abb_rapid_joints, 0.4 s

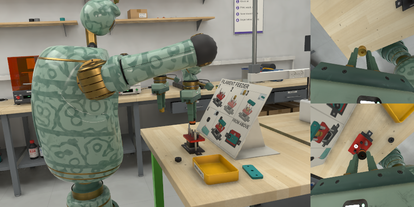R joints 113 20 -106 102 -106 90 -85, 450 -49 993, 1 1 -100, -68 -73 -1, 25. L joints 109 54 -100 124 126 -103 59, 401 221 998, 0 0 -100, -68 -74 0, 25. Torso joints 317. Base. Camera 21 -1025 1262, 26 95 -19, 96 -28 -6
T_ROB_R: MoveAbsJ [112.6,19.7,-106.4,101.9,-105.7,90.4,-85.0], vmax, fine, tool0;
T_ROB_R: g_MoveTo 25.1;
T_ROB_L: MoveAbsJ [108.7,54.3,-100.4,124.4,126.3,-102.8,59.0], vmax, fine, tool0;
T_ROB_L: g_MoveTo 25.1;
Set_torso [316.6];
Set_base [0.0,0.0,0.0];

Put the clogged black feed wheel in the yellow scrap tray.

T_ROB_R: MoveAbsJ [115.6,35.0,-109.8,112.5,-106.9,90.2,-89.9], vmax, fine, tool0;
T_ROB_R: g_MoveTo 0.0;
T_ROB_L: MoveAbsJ [108.7,54.4,-100.4,124.5,126.3,-102.8,59.0], vmax, fine, tool0;
T_ROB_L: g_MoveTo 0.9;
